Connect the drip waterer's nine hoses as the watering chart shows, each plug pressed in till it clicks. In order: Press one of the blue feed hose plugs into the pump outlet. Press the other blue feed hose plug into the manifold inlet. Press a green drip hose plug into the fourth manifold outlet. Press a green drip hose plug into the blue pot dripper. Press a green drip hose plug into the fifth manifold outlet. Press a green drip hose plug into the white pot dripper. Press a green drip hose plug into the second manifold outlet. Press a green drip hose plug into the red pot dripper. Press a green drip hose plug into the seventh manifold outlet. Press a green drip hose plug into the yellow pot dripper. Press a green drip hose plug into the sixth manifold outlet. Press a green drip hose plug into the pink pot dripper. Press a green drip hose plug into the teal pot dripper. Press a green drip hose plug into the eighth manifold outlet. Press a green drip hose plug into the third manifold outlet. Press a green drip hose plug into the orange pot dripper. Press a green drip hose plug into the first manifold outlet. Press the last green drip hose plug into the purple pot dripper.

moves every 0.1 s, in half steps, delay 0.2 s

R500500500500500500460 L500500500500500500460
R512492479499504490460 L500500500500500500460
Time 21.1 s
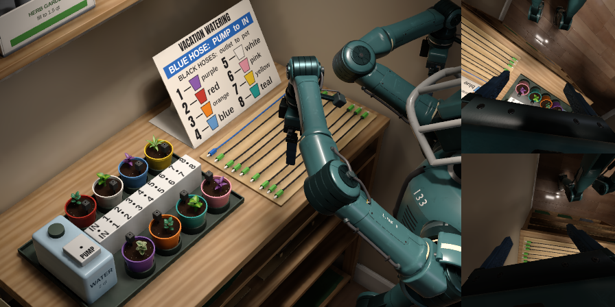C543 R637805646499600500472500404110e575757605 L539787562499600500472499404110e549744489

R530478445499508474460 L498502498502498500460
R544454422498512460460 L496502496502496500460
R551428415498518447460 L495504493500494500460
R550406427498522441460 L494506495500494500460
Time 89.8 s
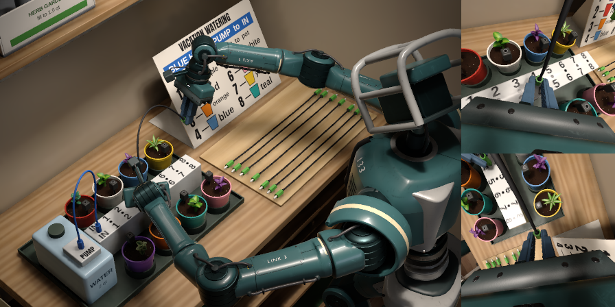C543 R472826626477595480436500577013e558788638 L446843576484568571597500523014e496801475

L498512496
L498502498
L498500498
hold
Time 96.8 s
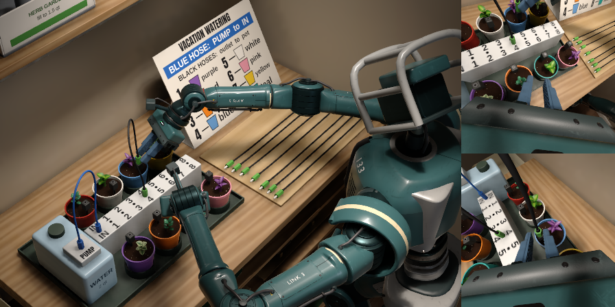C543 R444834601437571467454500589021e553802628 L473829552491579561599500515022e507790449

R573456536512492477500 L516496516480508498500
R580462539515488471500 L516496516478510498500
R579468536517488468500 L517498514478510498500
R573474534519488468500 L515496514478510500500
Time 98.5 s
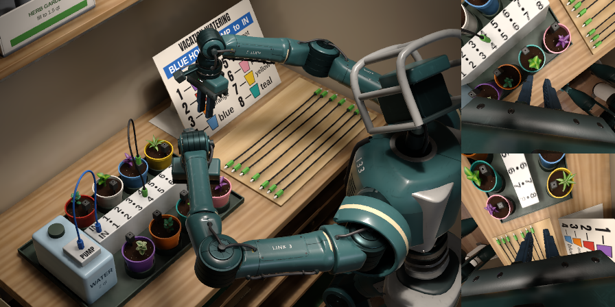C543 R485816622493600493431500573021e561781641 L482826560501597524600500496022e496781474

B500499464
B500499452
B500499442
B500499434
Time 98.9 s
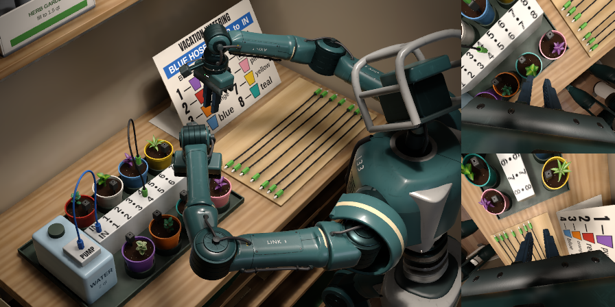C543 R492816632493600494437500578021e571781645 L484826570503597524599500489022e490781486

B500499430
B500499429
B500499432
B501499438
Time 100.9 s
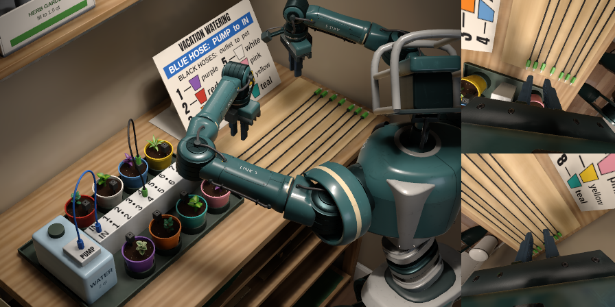C543 R551825679512599505458500591021e615783652 L507835621501600500583500445022e485781551

R534550542512476479500 L493538511474506519500
R532552544512476479500 L493536511474506519500
R530554543514476481500 L493536513474506519500
R528554543514476481500 L493532513476506520500
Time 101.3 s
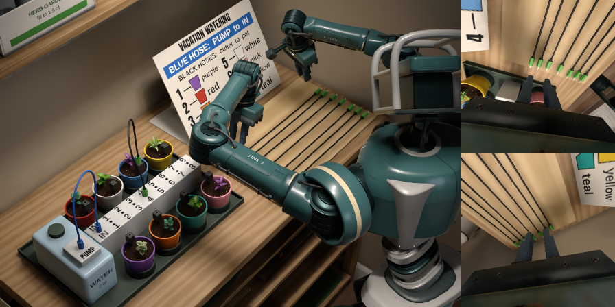C543 R559837689527594519441500581021e616787652 L505844624484596477581500441022e493783565

R524550541514478485500 L493528511478506518500
R518542536513480487500 L493524511480504516500
R515534530511484491500 L495520510484504514500
R512526521507488493500 L497514508489504511500e533502528
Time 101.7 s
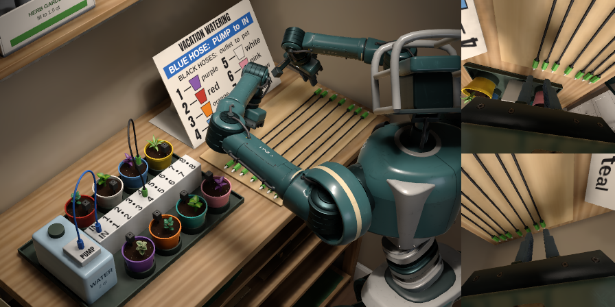C543 R564847697532589532429500571021e617791653 L504849626472589463579499438022e503786576

R510516515505492494500 L497510506493502507500e526494521
R505510509504494496500 L498504504495502506500e517496512
R502508504 L500504502
L500502502
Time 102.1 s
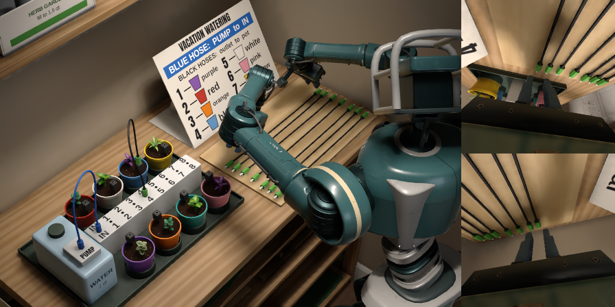C543 R567852702534585540423500564021e618793653 L503852628464583456577500437022e509787581

R500500502
hold
hold
hold
R496512498502500500500 L505512507498500500500
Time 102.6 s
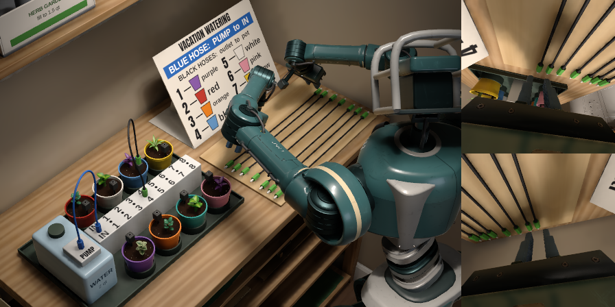C543 R567853702534585541423500564021e618794653 L503852628464582456577500436022e509787581

R494526495 L508526515498502500500
R492532495500502500500 L510532517
R492530495 L510530515500502502500
R494528495 L507528509
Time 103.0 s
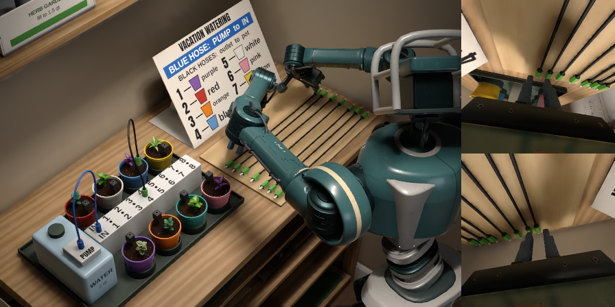C543 R566857702534585541423500564021e616796652 L504857630464582456577499436022e513791584

R498526500 L502526504
R498520502 L498520502
R496514504 L496514504
R489506511 L489506509
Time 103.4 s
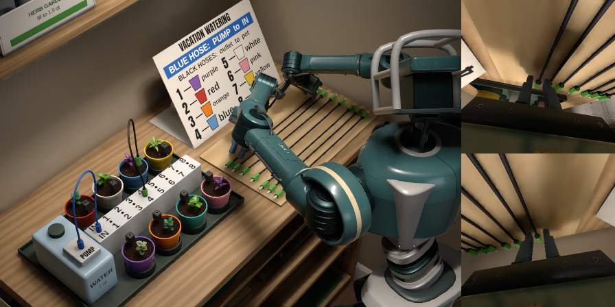C543 R565863701534585541424500565021e614799651 L505862632463582456576500435022e515794585

R482502514 L485502512
R487500511 L489500511
hold
R504498496 L504500496
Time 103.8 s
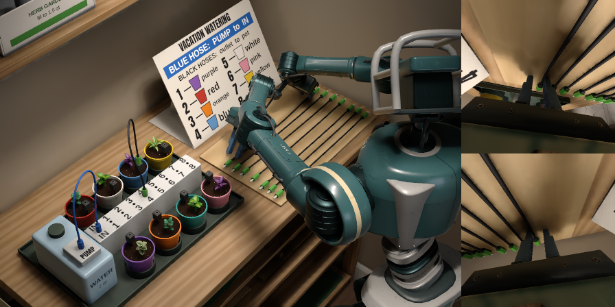C543 R562864703534585540424500565021e609801648 L502863634463582456576500435022e518796587

R509498491 L511498491
R509498493 L509498493
hold
hold
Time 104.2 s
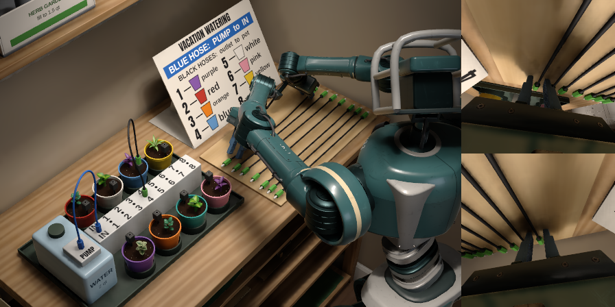C543 R564864702534585541424500565021e612800650 L504863633462582456576500435022e517795586

hold
R504500502502500498500 L498500496498500500500
R508500505504500496500 L497500490496502504500
R513500511509498493500 L490500483491504507500
R518500518513496489500 L484500480489504511500
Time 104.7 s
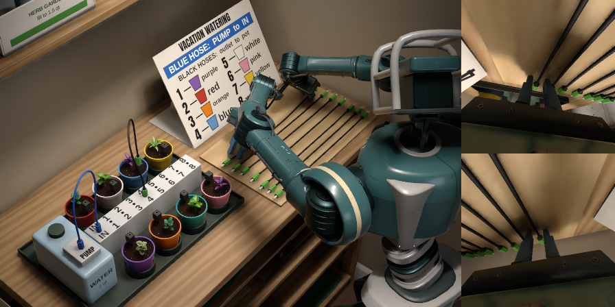C543 R564864703535584542424500565021e612800650 L504863632462581455576500435022e516795586

R518500522513496487500 L482500480487504513500
R516500520513496487500 L482498480487504513500
R512498515511496491500 L486498484491502509500
R509498509507498495500 L491500491493502505500
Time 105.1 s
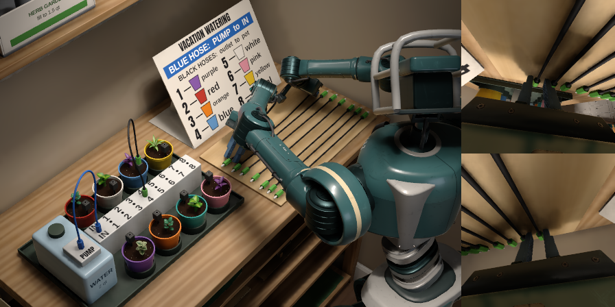C543 R567864707540577550422500563021e612801650 L500863628454573450574500433022e517796586

R504500504 L496500496
hold
hold
hold
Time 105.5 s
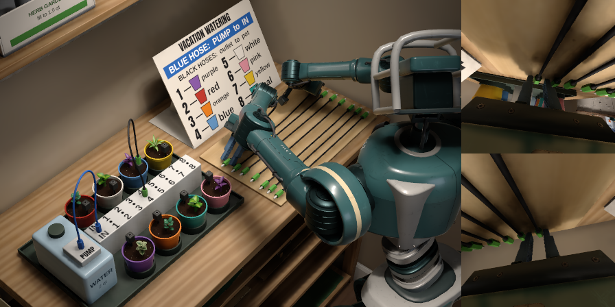C543 R569864708542573554421500562021e612801650 L499863626451570447573500432022e517796586

R500500500500500500478 L500500500500500500478
hold
hold
hold
hold
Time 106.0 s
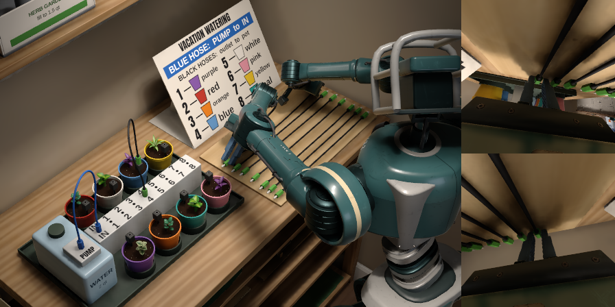C543 R569864708542573554421500561014e612801650 L499863626451570447573500432014e517796586

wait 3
R498494498 L500494500502500500500
R498482496498500502500 L500482500504500498500
R495470491495500506500 L500466500507500495500
R490460485491502509500 L498448496509498489500
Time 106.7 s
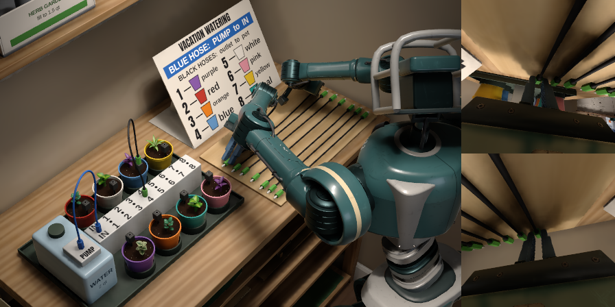C543 R569861708541574553421500561013e613800650 L499860626452571449573500432014e515795585

R483456472487506511500 L495432489514498485500
R476454461485508512500 L490422483520498482500
R473458453482508514500 L484416478522498478500e438424437
R469462448482510514500 L482414476522498478500e447418428
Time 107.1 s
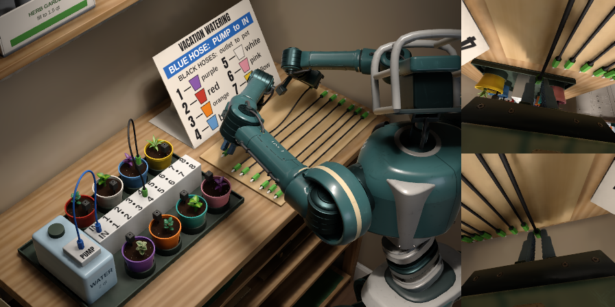C543 R565852702537581545423499564013e615794652 L498847624460581457573501432014e504783577

R465466446484512514500 L483414474522498478500e452434424
R464468444484512516500 L483414472522498478500e452452419
R463468446484510516500 L483414474523500476500e458464421
R463466448484512516500 L484414476522500478500e466472426
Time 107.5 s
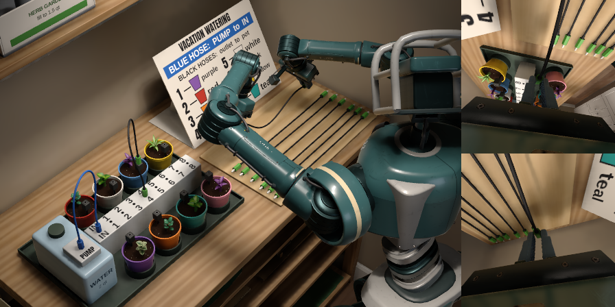C543 R558845690530590532429499570013e614790652 L494828618474593472574501433014e493768560

R461466448484512516500 L484414476522498480500e473474431
R461466448486512517500 L484412476522498478500
R461466450486514517500 L486412478522498478500
R459466451486516517500 L486410478522498480500
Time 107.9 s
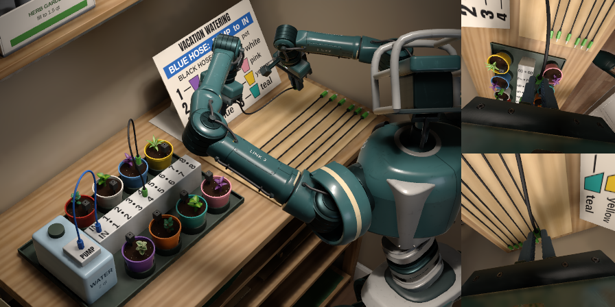C543 R550837679521596519435499576013e612787650 L491809613490599490575500433014e487762545

R462470456488514515500 L486418480520498482500
R472476463491512513500 L488434483516498486500
R482484476493510509500 L493458489509500491500
R491494491 L498480498
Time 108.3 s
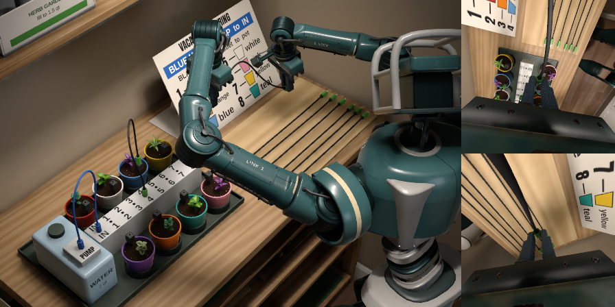C543 R542830669512599508444500583013e609785649 L488791608504600505576500435014e484760535

hold
L500502500500500500500
hold
hold
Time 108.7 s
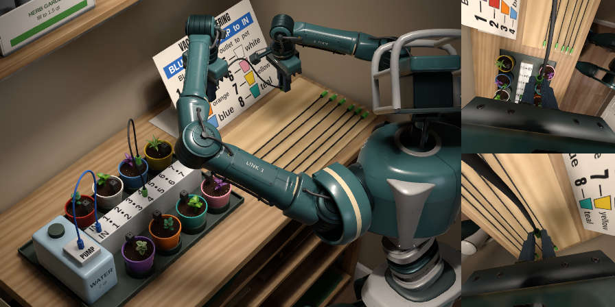C543 R541829668510599507446500584013e609784649 L488789608506600506575500434014e484760534

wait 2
B499503501
B498509502
B496515503
B494520503
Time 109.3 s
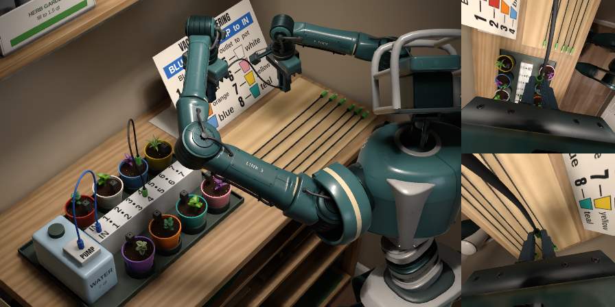C543 R540829667510599506446500584013e608784647 L487789607505600506576500435014e483760532

B493525504
B492529505
L498500500 B491532506
B491534506
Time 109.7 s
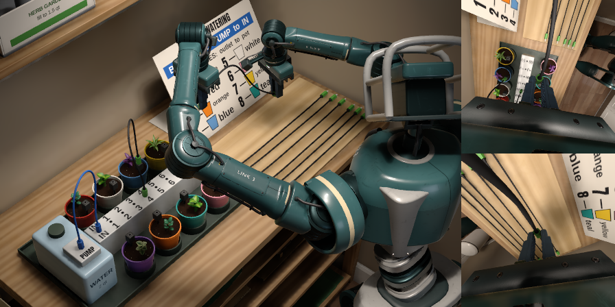C543 R533829658510599507445500583013e599784639 L480789598505600506576500435014e476760522

B491535506
B491534506
B491532506
B491530506
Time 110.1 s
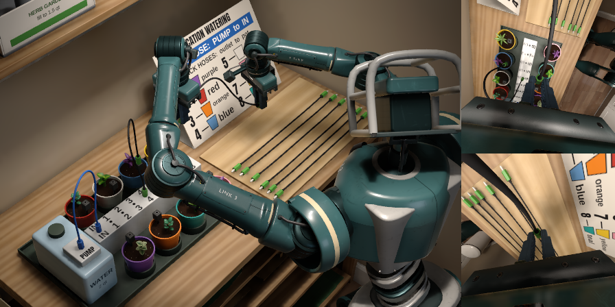C543 R520829645510599507443500582013e587784627 L468789584505600507578500437014e466760508

B492527505
B494522504
B496517503
B497511502
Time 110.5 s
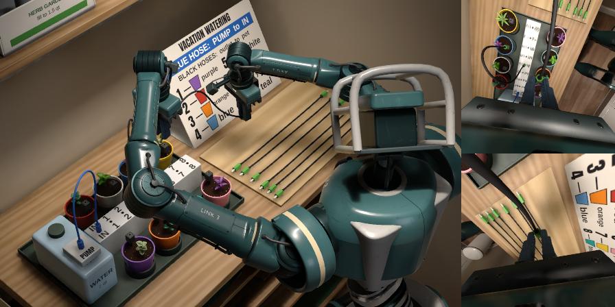C543 R510829633510599507442500581013e578784617 L459789571505600507579500438014e459760496

B498506501
R502500500
hold
hold
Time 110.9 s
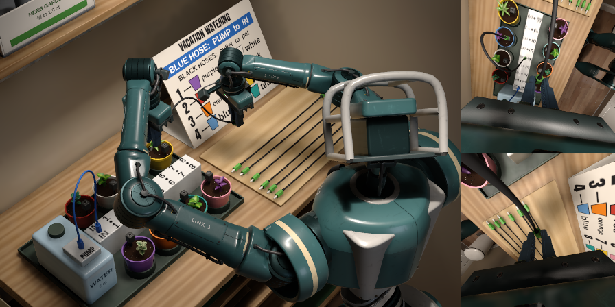C543 R506829629510599507441500581013e575784614 L456789567505600507579500439014e457760493

hold
hold
R489496487498502504500 L476502501504502496500
R477492473493506509500 L447504502511504491500
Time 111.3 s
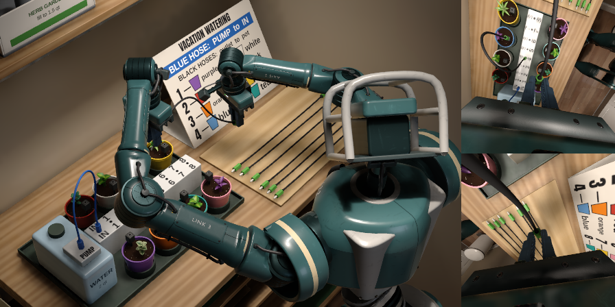C543 R507829629510599507441500581013e575785614 L456789567505600507579500439014e457760493

R468490464491508513500 L423510508518504486500
R464492460490508515500 L412516517522504484500
R462492458490510517500 L411526527522506482500
R462492458488510519500 L418536532524506480500
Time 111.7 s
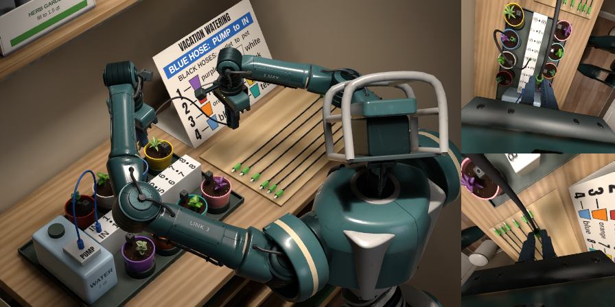C543 R501828623503600502445500584013e574785613 L443790568514598516577500436014e455765493

R466492462490510519500 L434550537526504479500
R467494466490510517500 L448562539526502479500
R469494469490510517500 L466574541526502479500
R471496471492508515500 L480582538526502479500
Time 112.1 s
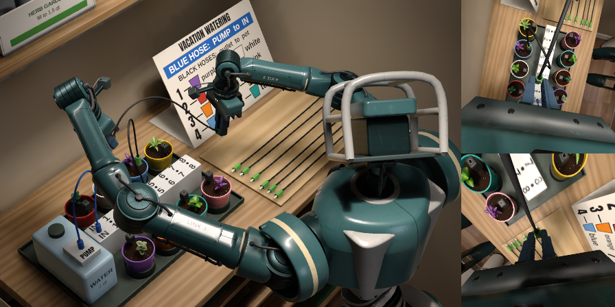C543 R494826614489599494452500588013e574787613 L427800575530590532575499433014e454773501

R474496475494508515500 L490580533522502480500
R478496478495508514500 L497570528518502484500
R482496482495506512500 L502556520511502489500
R484496484495504510500 L504546515507500495500
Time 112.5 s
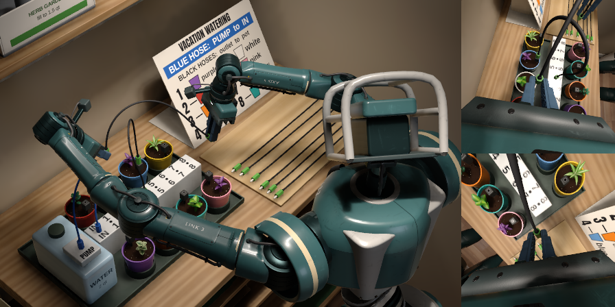C543 R487825608477597490458499591013e574789614 L423817583544577547573500432014e455785508

R489496489495504508500 L505532511504500498500
R493498493497504506500 L504520504502500498500
R496500498 L504510502
R498500498500500502500 L502504502
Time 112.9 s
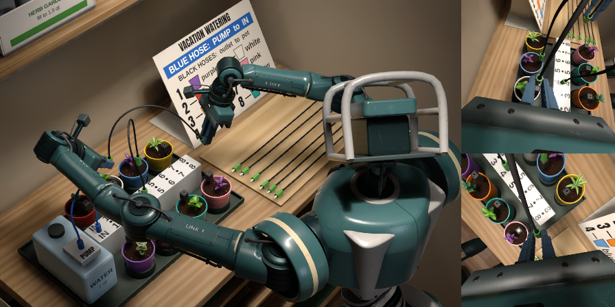C543 R484824605471595487461500592013e574790614 L424826586547573550573500431014e455790509

L500502500
hold
L500500500
hold
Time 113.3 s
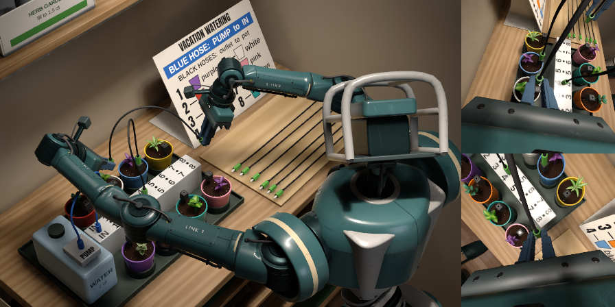C543 R484824605469594487462500592013e575790614 L424827586547572550573500431014e455790509

hold
L499516488
L500532478
L498534484500500500500
L498524496
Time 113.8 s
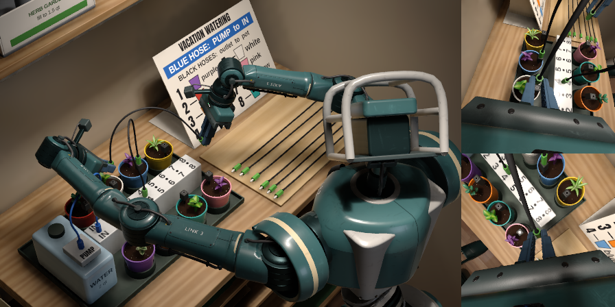C543 R484824605469594487462500592013e575790614 L424830583547573550573500431014e454792505

R500500502 L502518500
L502516500
L498514500
L498516500
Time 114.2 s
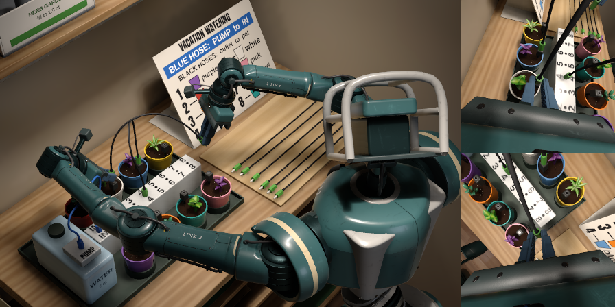C543 R484824605469594487462500592013e575790614 L424835583547573550573500431014e453795504

L498520498
L496526498
L496530498
L496536498
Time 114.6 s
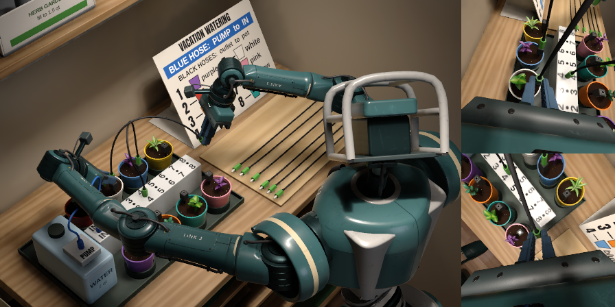C543 R484824605469594487462500592013e575790614 L424837583548571551573501431014e454796505

L496534498
L496524498
L496514498
L498504500
